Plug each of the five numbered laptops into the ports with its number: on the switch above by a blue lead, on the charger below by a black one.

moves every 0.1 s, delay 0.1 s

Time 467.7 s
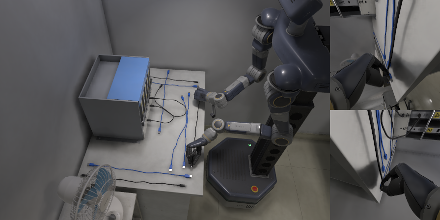C550 R551802533512559580401498516000t514536625i516558627m506544566r490542559l478540553e633760536 L529803412484559421598501481001t515465624i516443626m507456566r490458559l478460553e636756423

R478480498498487500500 L487484511503511500500
R472478497497484500500 L483483515503513500500
R468479497497482500500t501509497m500500501r500500501 L480485517503514500500
R467481497497482500500t501510497i501490497 L479488518504514499500
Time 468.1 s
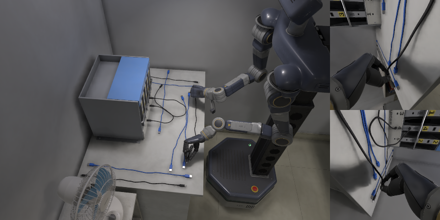C550 R539793532495562578400499494000t514536625i516558627m506544566r490542559l478540553e634760535 L522796418471562427593502464001t515465624i516443626m507456566r490458559l478460553e635756422

R467483496497482500500t502511497i502489496m500500499r500501499l501501499 L479490518504514499500
R468485495498482500500t502511497i502488496m500500498r500501498 L479492518503514499500
R469487496498482500500t502513496i502487496m500500497l500501498 L480493519502514499500
R471489496498482500500t501515495i502486495m500501498r500501498 L481495520502515499500
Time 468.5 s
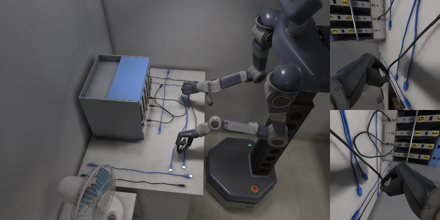C550 R525787530477564573404499471000t515536625i516558626m507544565r490542558l479541553e632760534 L513792426459566437585503447001t515465624i516443626m507456566r490458559l478460553e630758422

R473490496499482500500m500501498 L481496520502515499500
R475492495499481500500t501513495 L481496520502514499500
R478494496499481500500 L482497520502514499500
R480497497500482500500 L483498520502515499500
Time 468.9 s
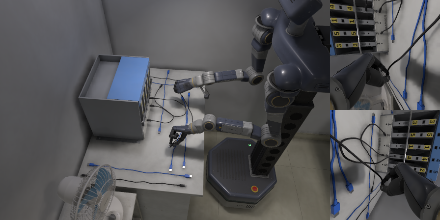C550 R512783528458566562416499445000t514537625i516558626m507545563r490543556l478542551e628760531 L503791435448568449571503430001t515465624i516443626m507456566r490458559l478460553e622760423

R482499498500482500500 L483499519501515500500t501492498r500500501
R484501499500482501500 L484500519501515500500
R485504499500481501500 L485499518501515499500t501493498
R486507500501481501500 L485499518501516499500m500500501
